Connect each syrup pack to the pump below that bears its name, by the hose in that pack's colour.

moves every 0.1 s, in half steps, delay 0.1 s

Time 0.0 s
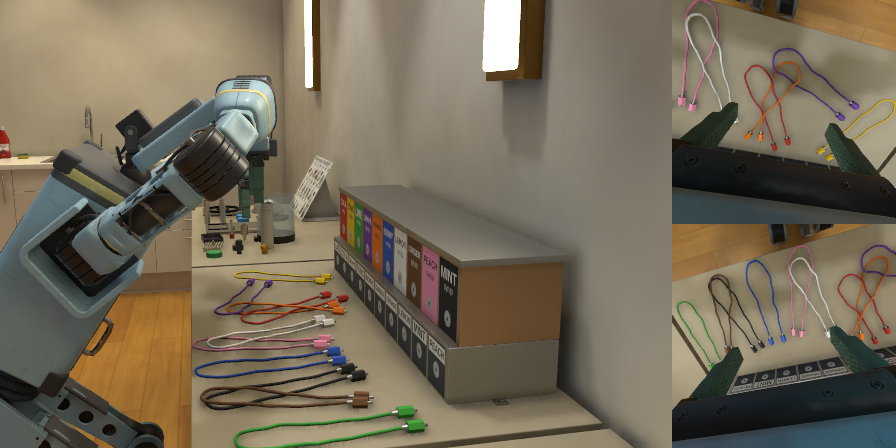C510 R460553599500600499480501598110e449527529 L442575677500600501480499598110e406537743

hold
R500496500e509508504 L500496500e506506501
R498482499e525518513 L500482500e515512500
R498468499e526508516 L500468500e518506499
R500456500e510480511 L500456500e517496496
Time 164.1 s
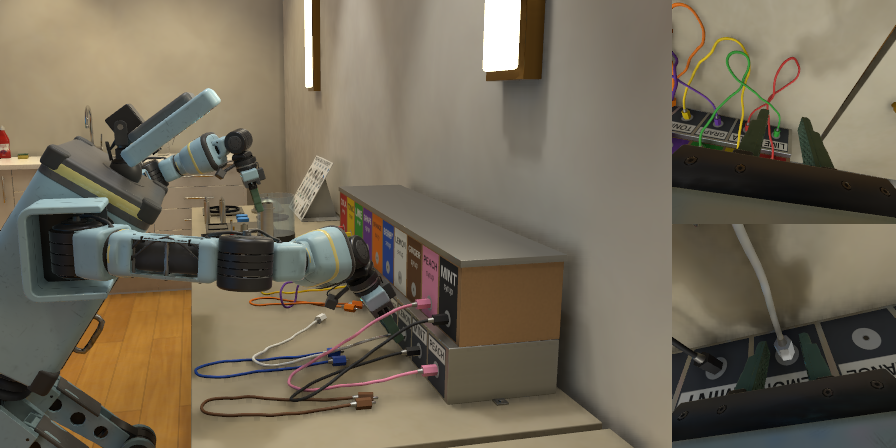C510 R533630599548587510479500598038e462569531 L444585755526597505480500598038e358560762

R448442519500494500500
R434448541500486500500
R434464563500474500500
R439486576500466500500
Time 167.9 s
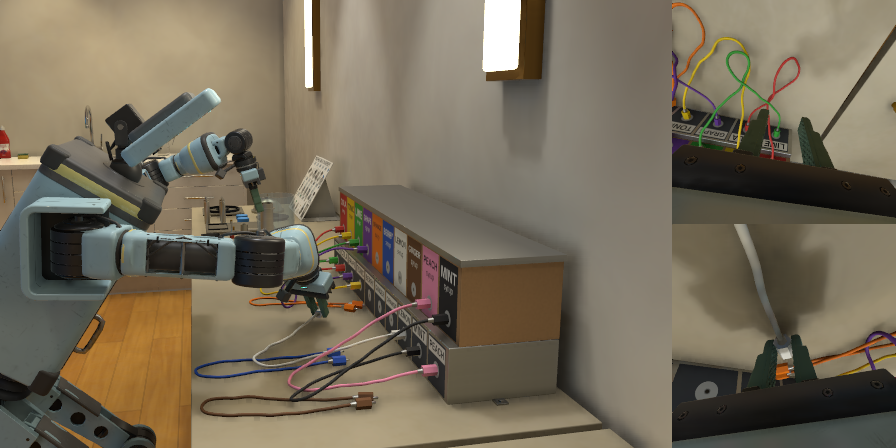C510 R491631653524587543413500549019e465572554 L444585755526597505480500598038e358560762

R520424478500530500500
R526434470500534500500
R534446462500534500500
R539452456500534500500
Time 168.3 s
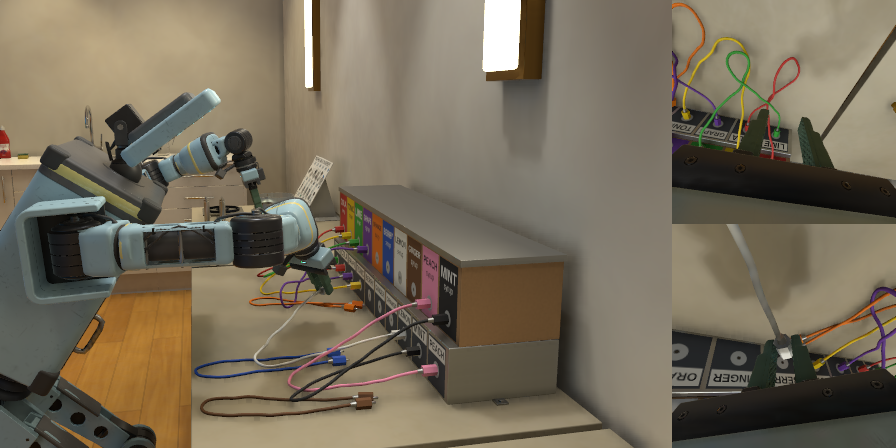C510 R496616647534587536427500568019e465562551 L444585755526597505480500598038e358561762

R543458451500534500500
R544462449500534500500
R546466448500534500500
R546466450500534500500
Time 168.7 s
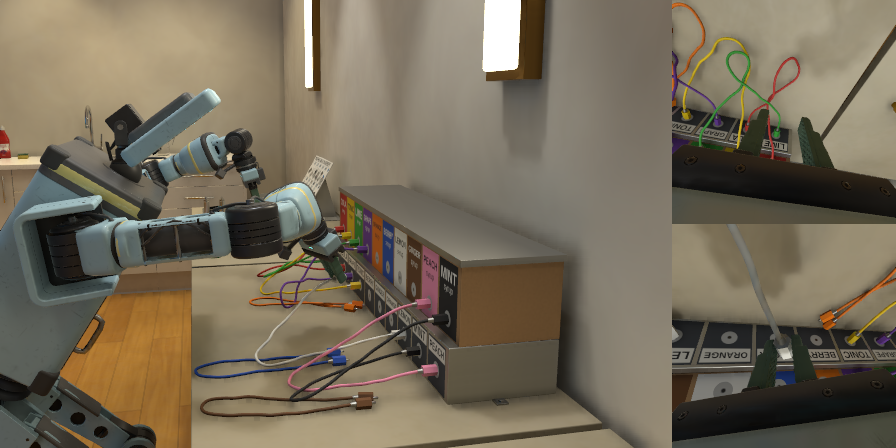C510 R504608638541587528444500583019e464558547 L444585755526597505480500598038e358561762

R547470451500534500500
R555474452498534499500
R566488459498532499500
R572504470501526498500
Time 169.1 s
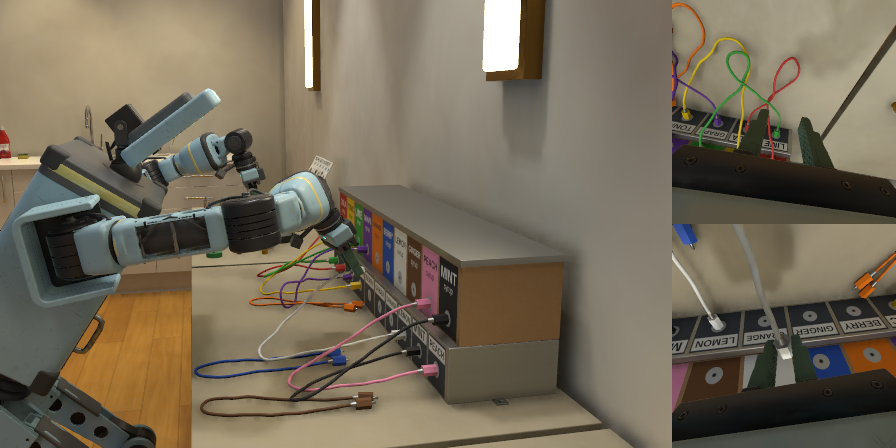C510 R515601627547587516467500594019e463555546 L444585754526597505480500598038e358561762

R565520485501516498500
R550528500
R526518505
R507506503
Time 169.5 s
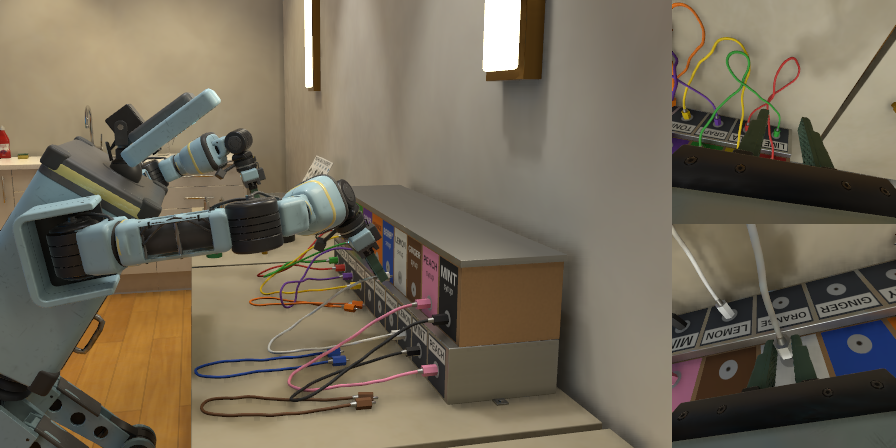C510 R530605623549586510480501598019e464558551 L444585755526597505480500598038e358561762

R500500500
hold
R502500501
R507500503
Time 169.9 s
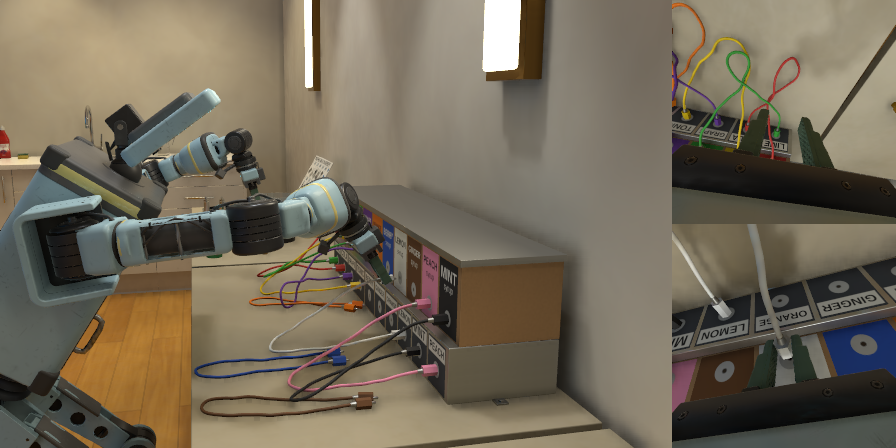C510 R530605623550586510480501598019e464558551 L444585754526597505480500598038e358561762

R511500505
R513500506
R514500504
R516500503
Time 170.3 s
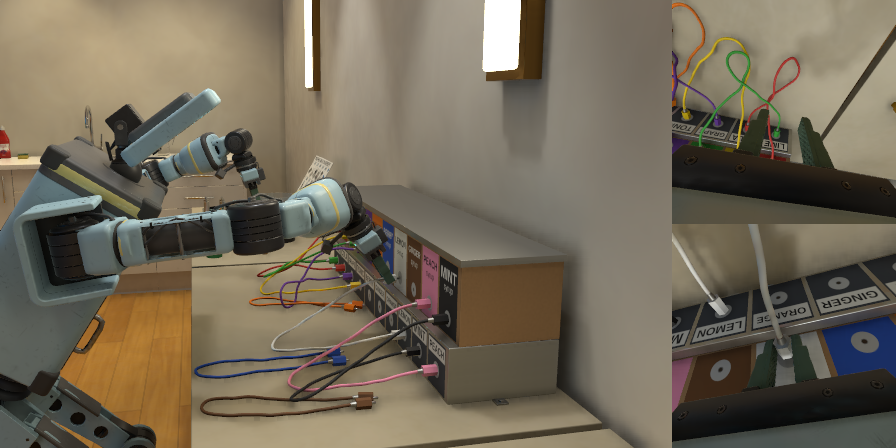C510 R532605624550586510480500598019e464558553 L444585755526597505480500598038e358561762

R524500504
R534500506
R536502507
R537504505
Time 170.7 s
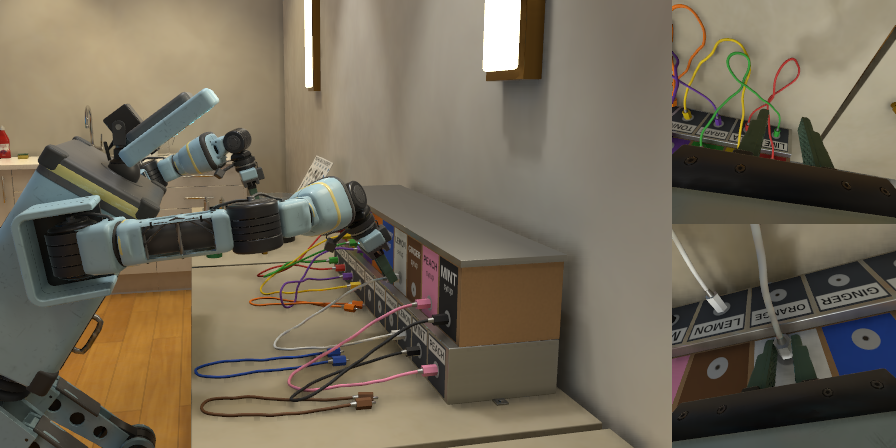C510 R534605624547588509480501598019e464559556 L443585754526596505480500598038e358561762

hold
hold
hold
R533504505
R534504506
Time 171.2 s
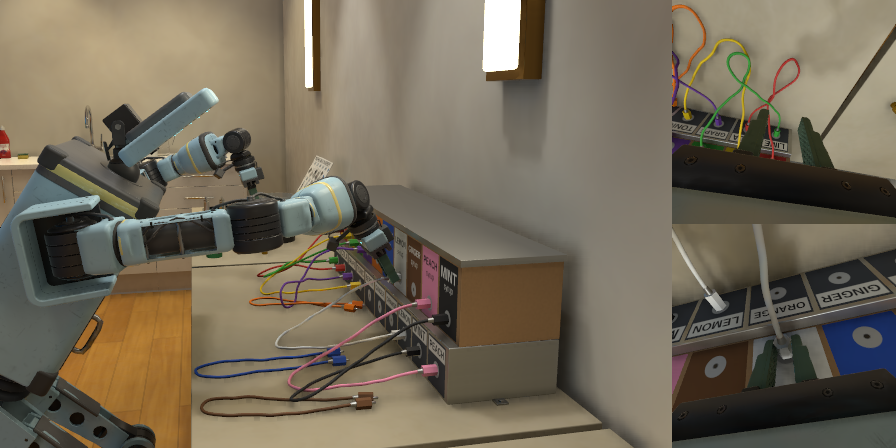C510 R535605625547588509480501598019e464559558 L443585754526596505480500598038e358561762

R536504507
R533504505
R516504503
R501504498
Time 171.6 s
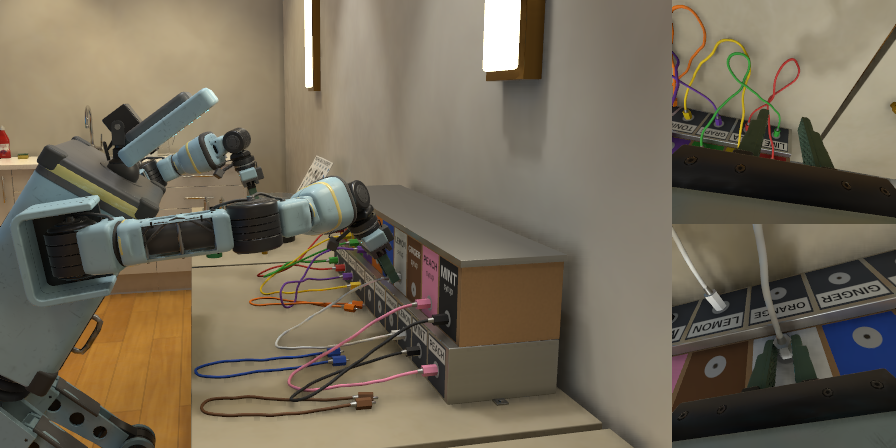C510 R535605625547588509480501598019e464559558 L443585754526596505480500598038e358561762

R498502499
R497502501
hold
hold
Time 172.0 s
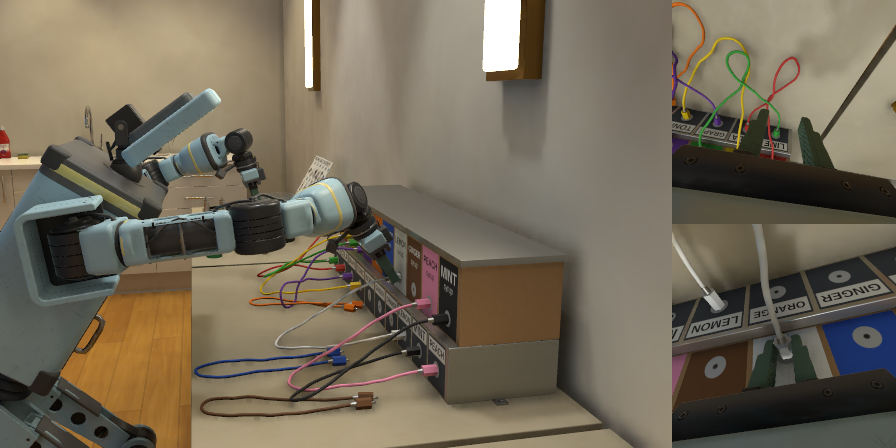C510 R535605625549586510480501598019e465559555 L444585755526597505480500598038e358561762

R498502499500500500519
hold
hold
hold
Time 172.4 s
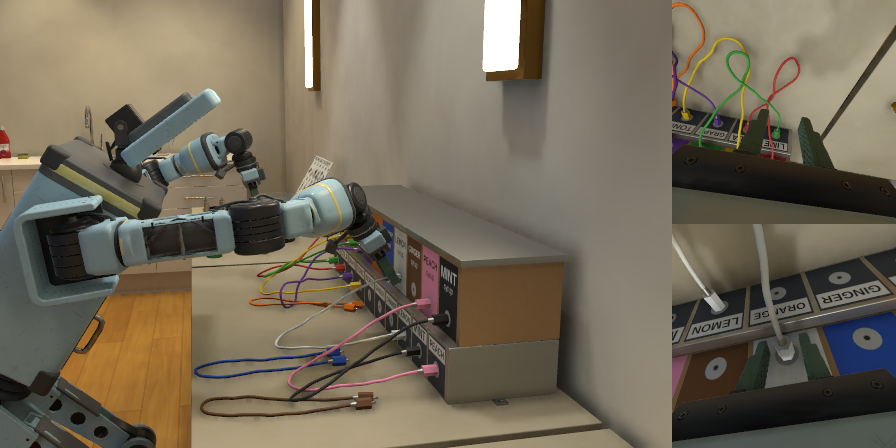C510 R534605624549586510480501598038e465559555 L444585755526597505480500598038e358561762

R500500500
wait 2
R485476496 L518502479501504498500
R468452488 L536504457502508494500
R450440470499500502500 L552506435502512490500
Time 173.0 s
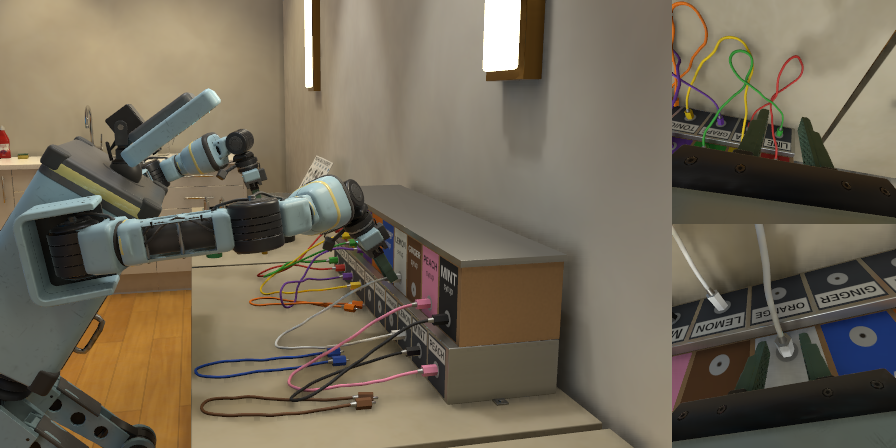C510 R532602624550586510480501598038e464558554 L446586752527596505482500598038e359560762

R436444451498500504500e486456435 L564506423501514487500
R433456434499500508500e482468420 L568508418501516487500
R432472421499500513500e478482414 L568508418501518487500e555478489
R433484412498500514500 L570508419499518487500
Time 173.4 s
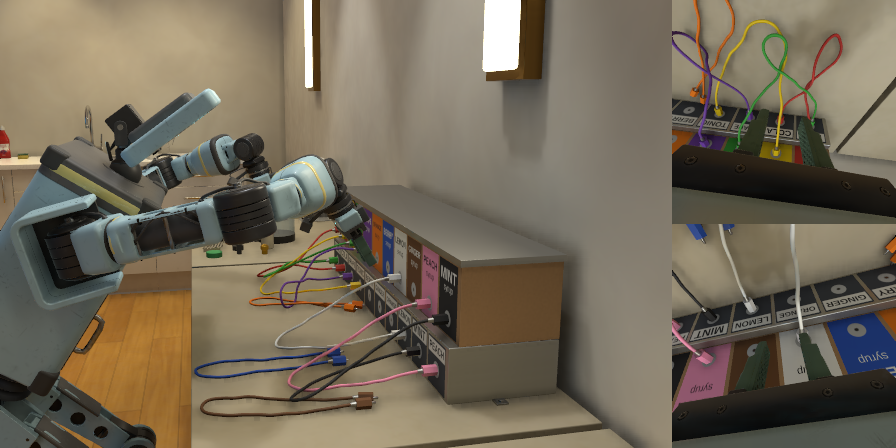C510 R518591612546588509480501598038e462550540 L460587735535593503493500600038e369557760

R433488408496500514500 L568506418500516485500
R433492408496500514500 L568508418499516487500
R435492409498500514500 L568508418499516487500
R437492410498500514500 L568508418499516487500e566490472
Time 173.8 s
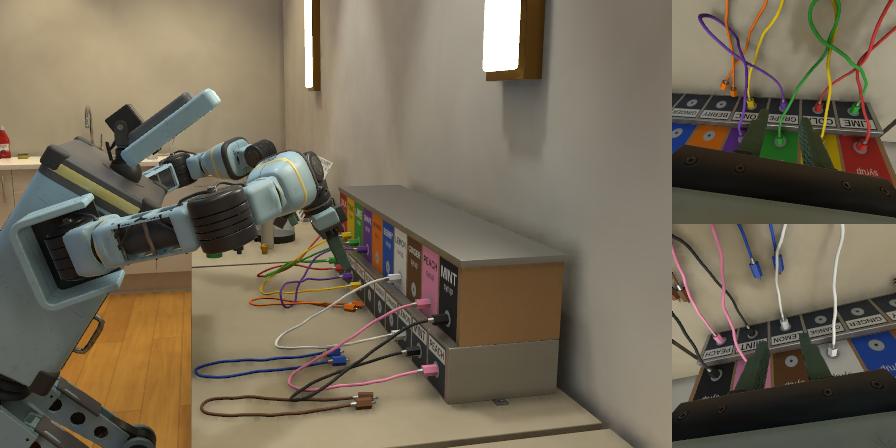C510 R502588590537593508480500598038e453549516 L477589715546589497507500600038e386554755

R435492409498500514500 L568508418499516487500e563490470
R433492408496500514500 L568508418497516486500e562494468
R437492410496500514500 L568510418497518488500
R447492425498500510500 L567512420497518488500
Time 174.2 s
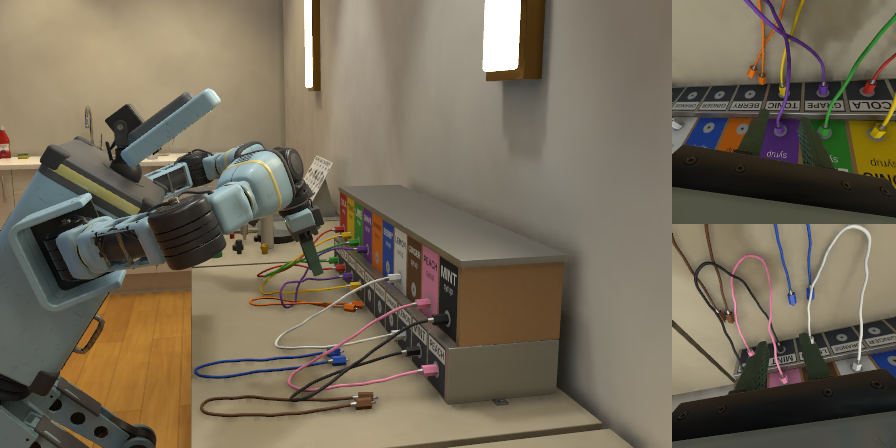C510 R488586570528596506480500598038e441551499 L491591696553584489520500598038e400553748

R460496441499500506500 L567518420497516486500
R477498468 L563534425497516486500
L554550434495516487500e547526466
R500500500 L542572453495516487500e531536479
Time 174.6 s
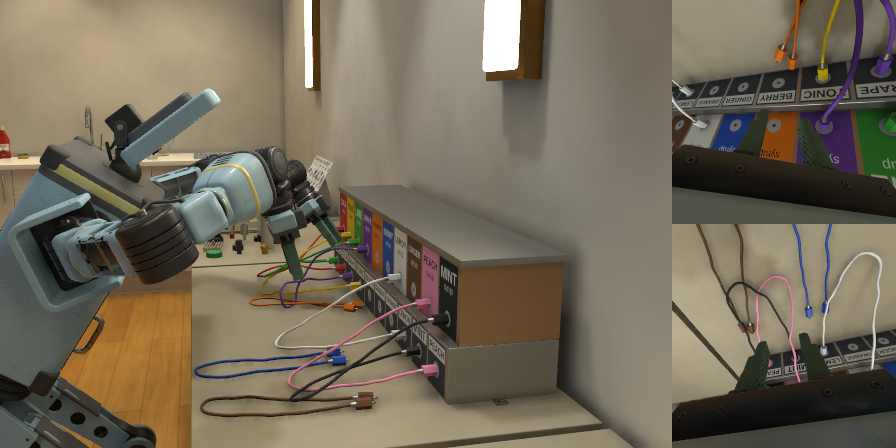C510 R482585562526596506479500598038e435553493 L503597681558579481531500595038e410556741

Re498494499 L529588467495516487500e517548492
L517600481497516488500
L508596491497514488500
L503586497495512491500
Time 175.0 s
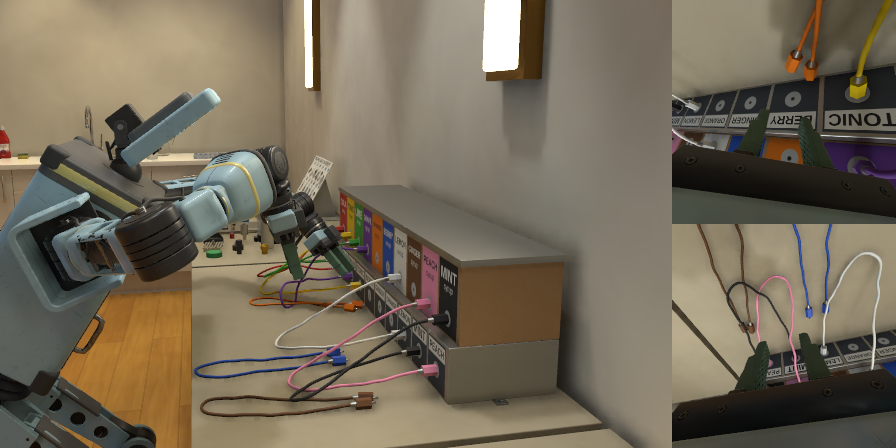C510 R482585562526597506480500598038e435552493 L509619674562572470543500590038e415569738

L502564501496510494500
L499536502498506495500
hold
hold
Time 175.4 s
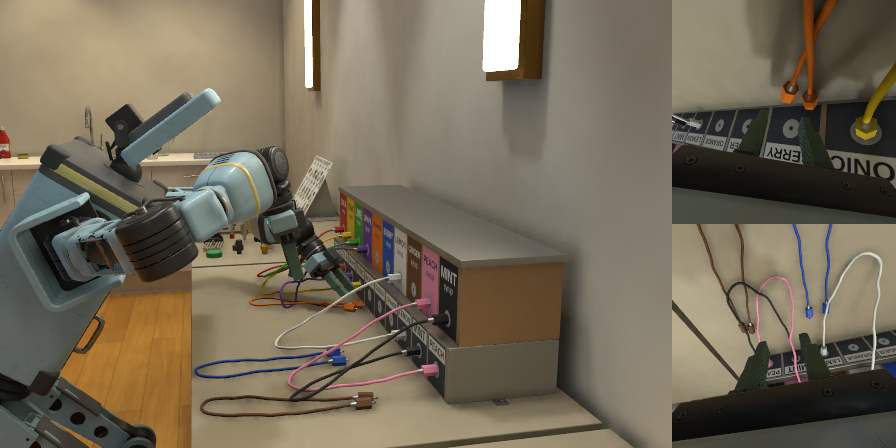C510 R482585562525597506480500598038e435552493 L509628674563569465548500588038e414575739

hold
L497510501500498500489
L493522501e500506500
L493532501500498500500e497510501
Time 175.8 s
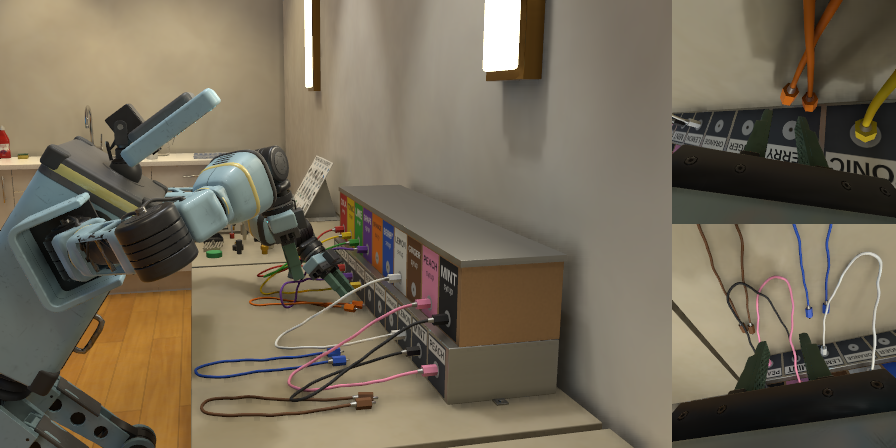C510 R482585562525597506480500598038e435552493 L509629674564569466547500588027e414575739

L495536502500498500500e498516499
L496536500
L500528500
L506518501
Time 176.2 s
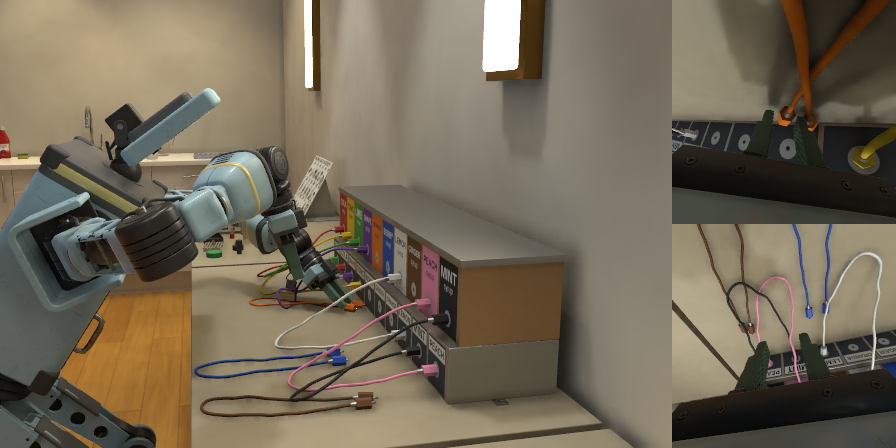C510 R482585562525597506480500598038e435552493 L508636674564569466546500589027e414578739

L512510498
hold
L509508499500498500474
hold
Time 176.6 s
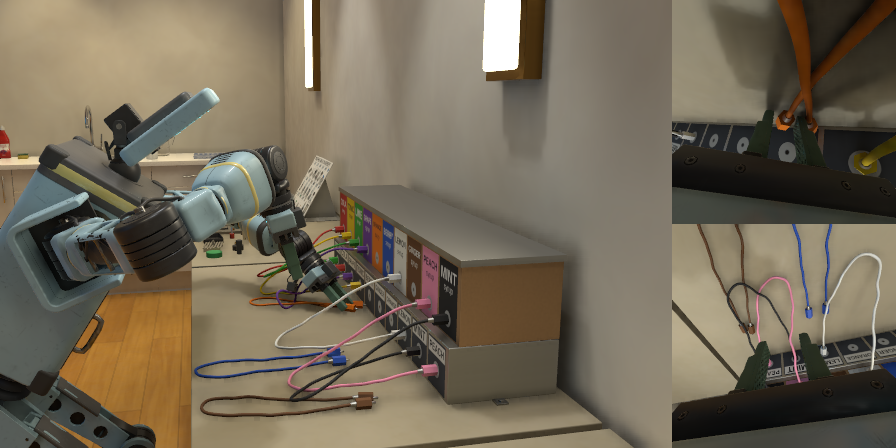C510 R482585562526597506479500598038e435552493 L509637674564569467546500589022e414579738

hold
hold
hold
hold
L501504477
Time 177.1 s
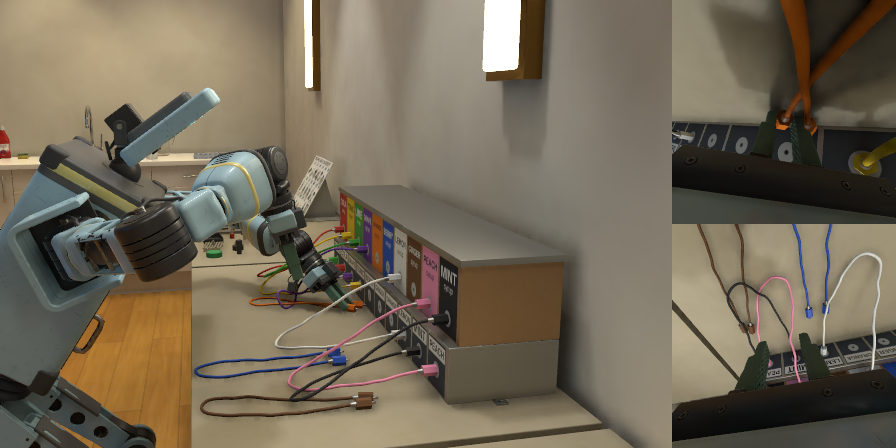C510 R482585562526597506480500598038e435552493 L509637674564569467546500589019e415579738

L498502454
L496498433500492500500
L494492423500482500500
L493486430498472499500e533516458
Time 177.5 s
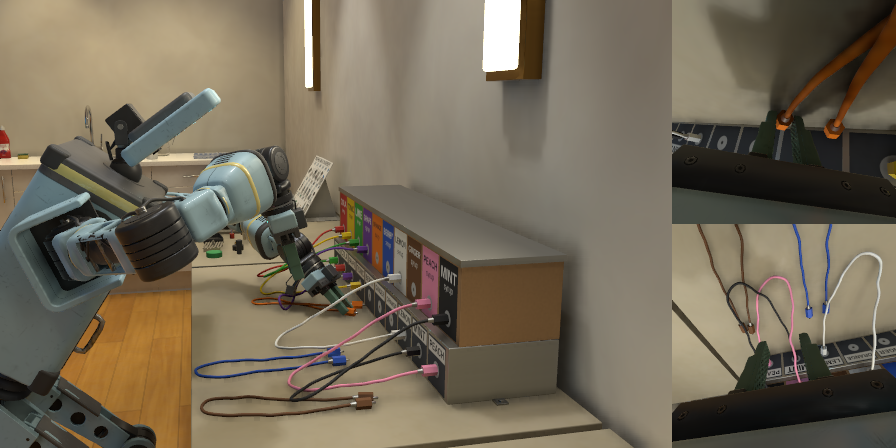C510 R482585562525597505480500598038e435552493 L508637662566570471540500591019e420583732

L495484441499468497500
R500500500 L494482447501466498500
L494482449500466500500
L496484448500466500500
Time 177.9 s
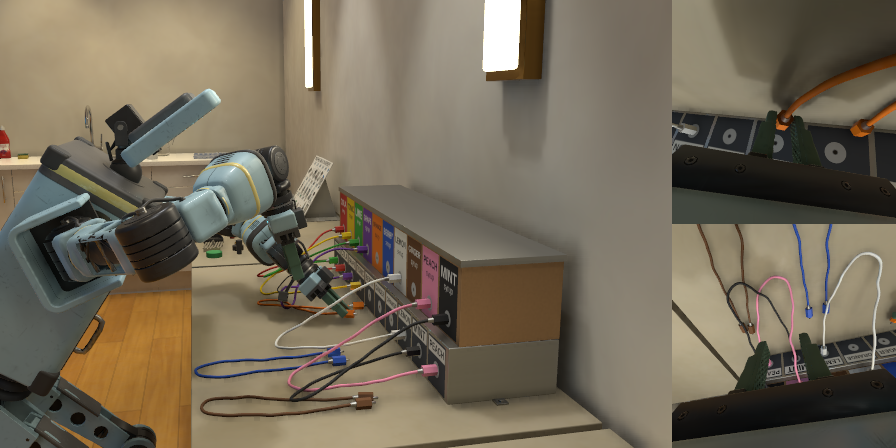C510 R482585562526597505480500598038e435552493 L507633650571569488517500599019e427585721

L501484448500466500500
L502486449500466500500e537500420
L508488447500466500500e534498412
L520490439500472500500e530498404
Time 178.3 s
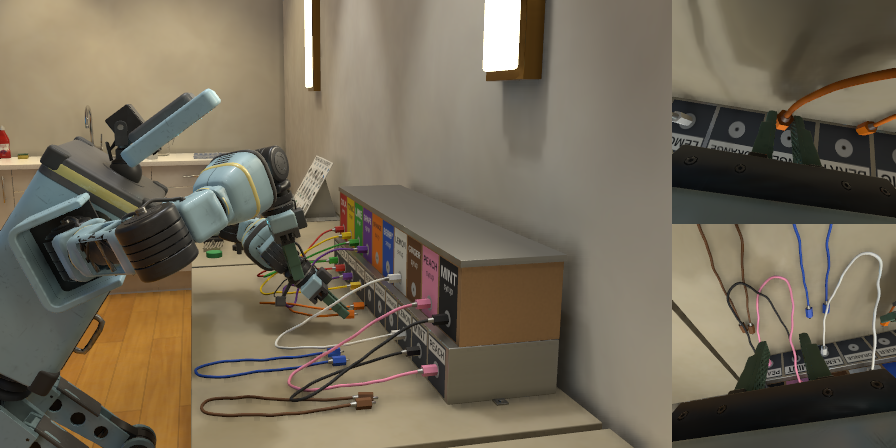C510 R482585562525597505480500598038e435552493 L508630638572569507491500600019e435586704

L531494433500480500500e526496400
L546494435500490500500
L556496441
L555498463
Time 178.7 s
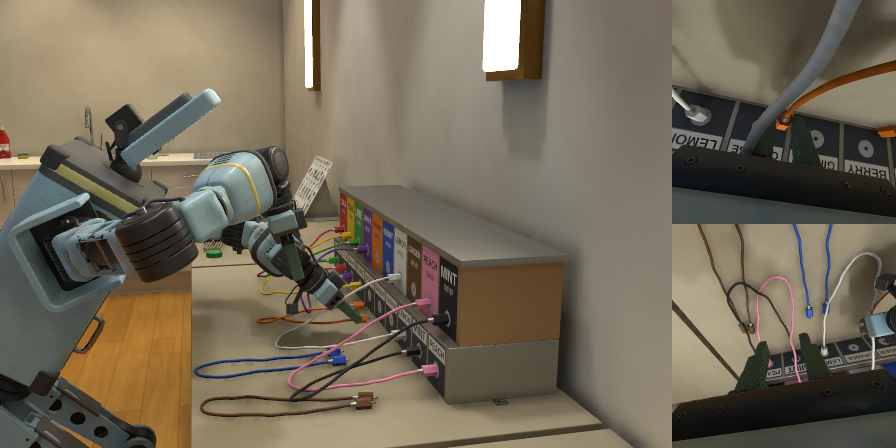C510 R482585562525597505480500598038e435552493 L517628624571569514481499598019e439585683

L548498484
L531498498
L511498500500500500500
hold
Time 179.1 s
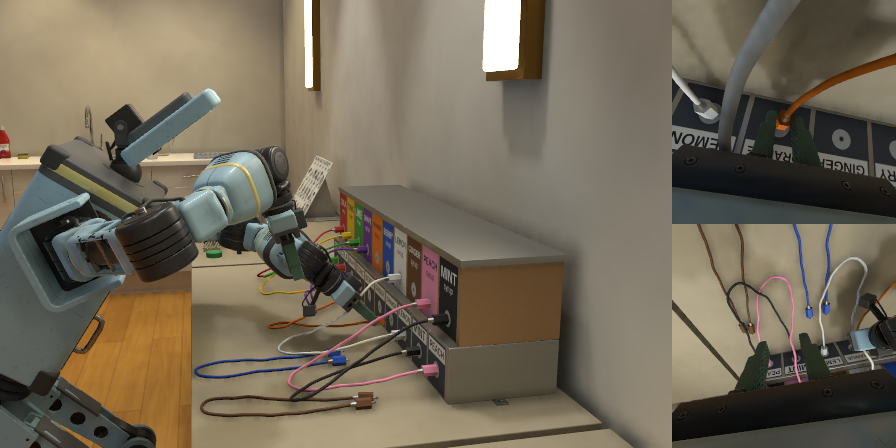C510 R482585562525597505480500598038e435552493 L524628622572569514481500598019e439585676

L500500500
hold
hold
L502502501
hold
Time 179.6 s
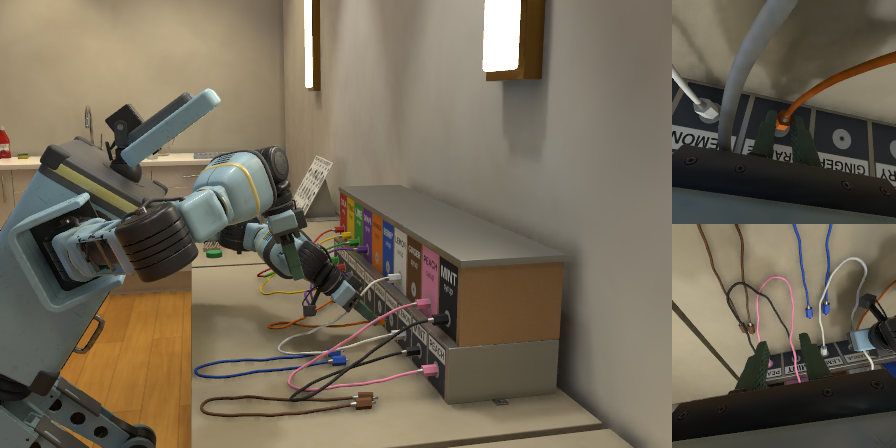C510 R482585562525597506480500598038e435552493 L524628622572568514481499598019e439585676

hold
hold
L506500501
L513498501
L514498502
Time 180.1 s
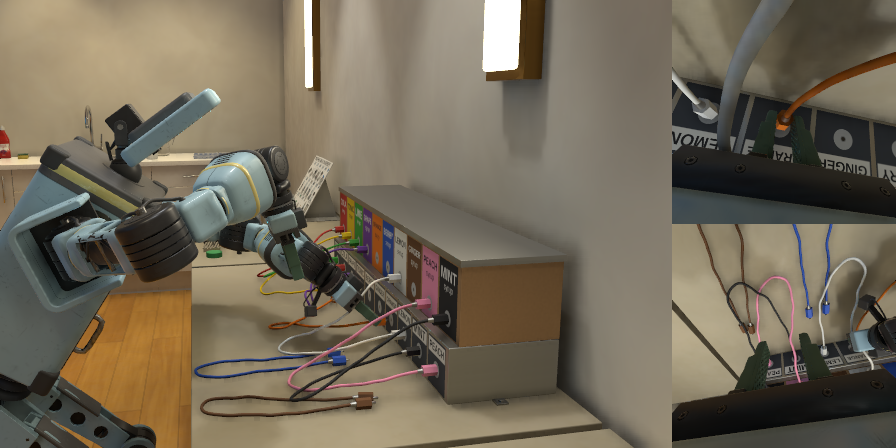C510 R482585562525597506480500598038e435552493 L526628622571569514481499598019e439585675

L514500502
L516500503
L524500506
L534500508
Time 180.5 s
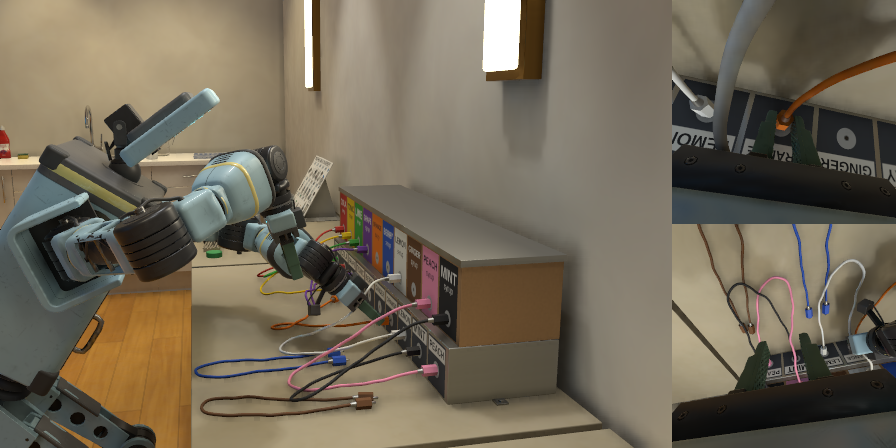C510 R482585562526596505480500598038e435552493 L527627622570570514481499598020e439585673

L541502511
L537502510
L535500511501502494500
hold
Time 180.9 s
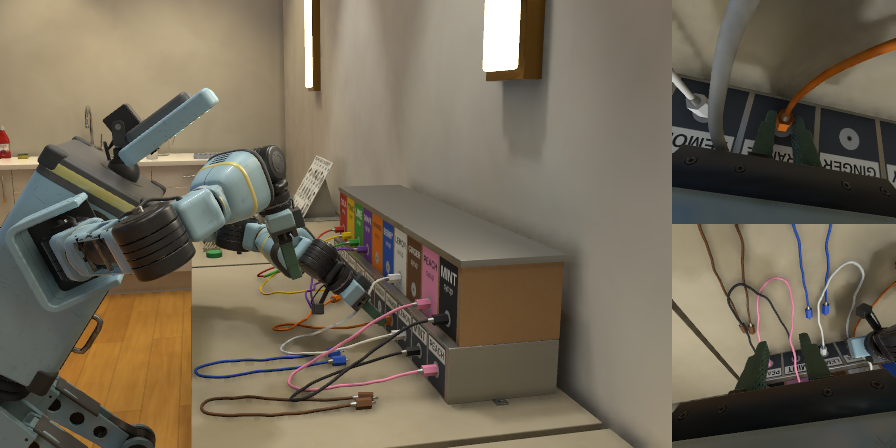C510 R481585562526596505480500598038e435552493 L529628622569571515480499598020e438584671

hold
L534500508
L534500508
hold
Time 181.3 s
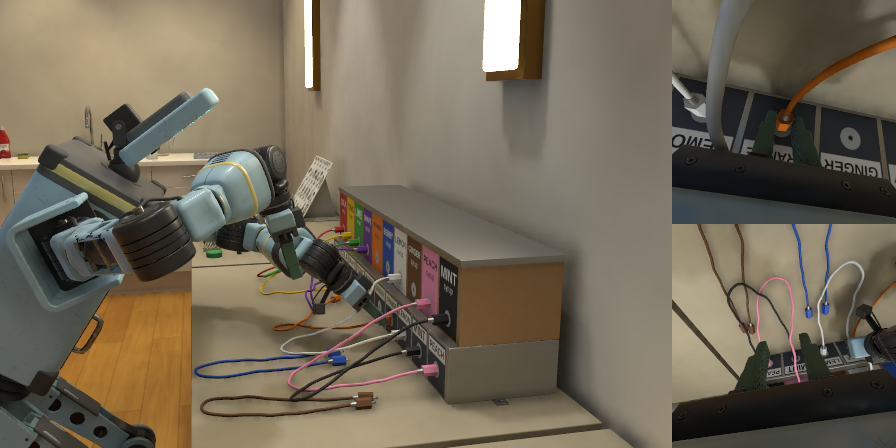C510 R481585562526596505480500598038e435552493 L529628623569571515481498598020e439584670

L529498508
L512498503
L496498500e503496523
L492498499
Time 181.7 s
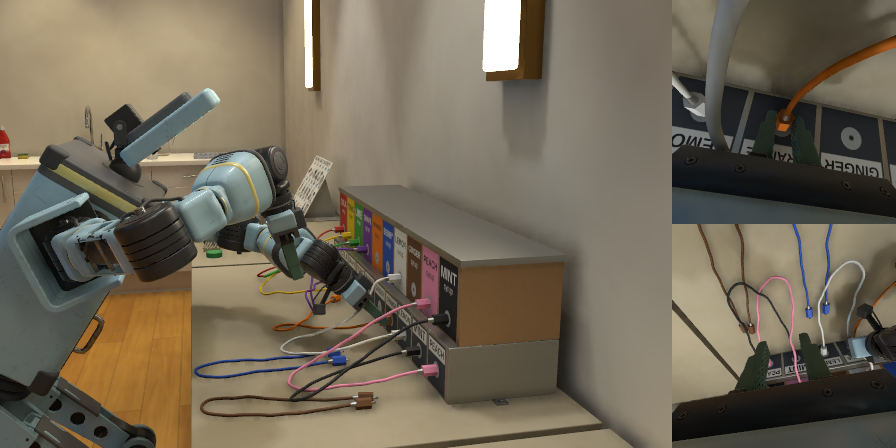C510 R483585562525597506480500598038e435552493 L529628623571569514481499598019e439584673

hold
hold
hold
L514498502
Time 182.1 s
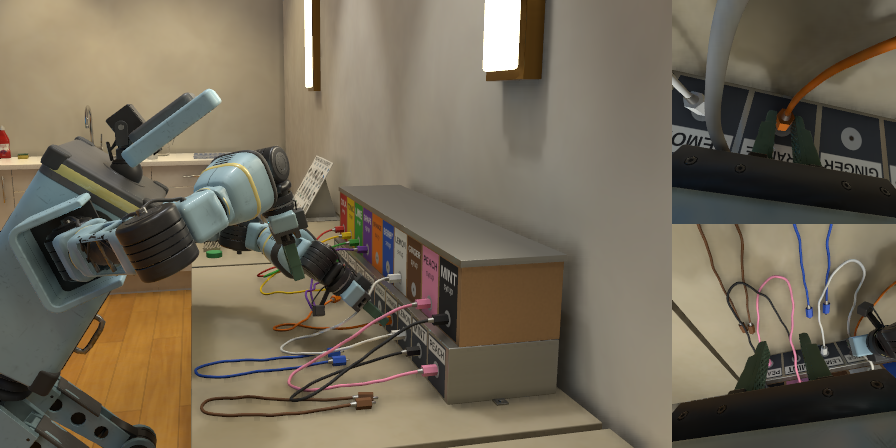C510 R483585562525597506480500598038e435552493 L529628623572569514482500598019e439584673

L533500505
L535500509
L531500509
L512498503
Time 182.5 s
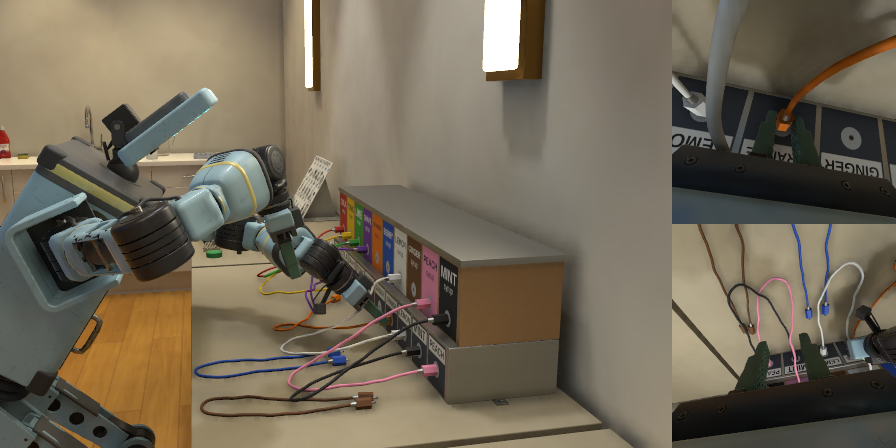C510 R481585562526596506480500598038e435552493 L530628623569571515481498598019e438584670

L494498499
L490498498
hold
hold
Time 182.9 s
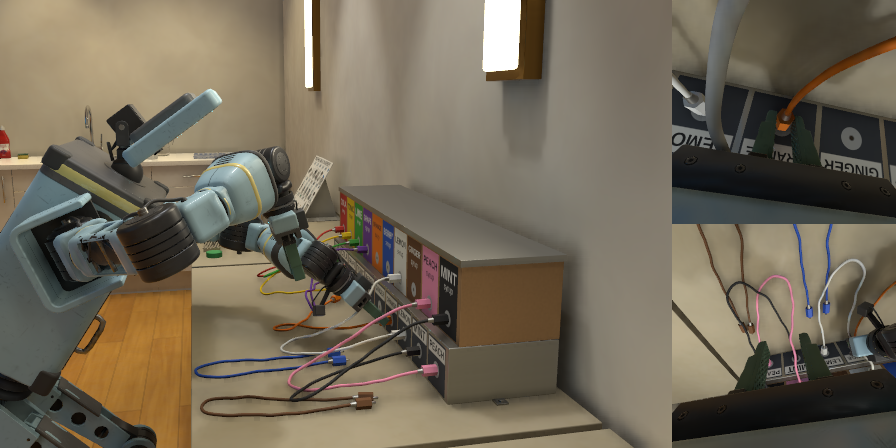C510 R483585562525597506480500598038e435552493 L529628623571569514482499598019e439584673

hold
L493498497502500501519
hold
hold
